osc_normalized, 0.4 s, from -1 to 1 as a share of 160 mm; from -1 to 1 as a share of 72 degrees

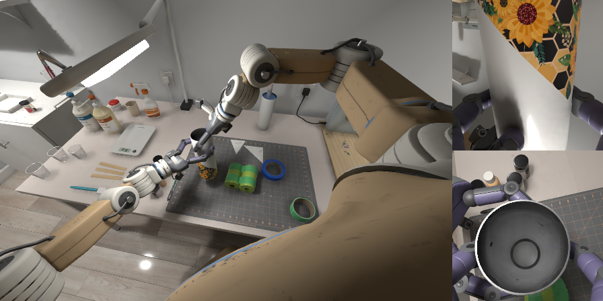R 454 -211 1009, 39 34 -86, 52 -85 -10, 66, tips 0 -46 145, 0 37 146. L 449 -211 996, 14 -99 -3, 98 14 -11, 64, tips 0 44 145, 0 -36 146. Camera 82 -47 1428, 53 -37 -76, -58 -82 0

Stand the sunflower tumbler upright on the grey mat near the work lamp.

[0.005, -0.010, 0.002, 0.000, 0.000, 0.000, 0.19, 0.000, 0.000, 0.000, 0.000, 0.000, 0.000, -0.006, 0.043, 0.001, 0.000, 0.000, 0.000, -0.20, 0.000, 0.252, 0.049, 0.000, -0.346, 0.130]
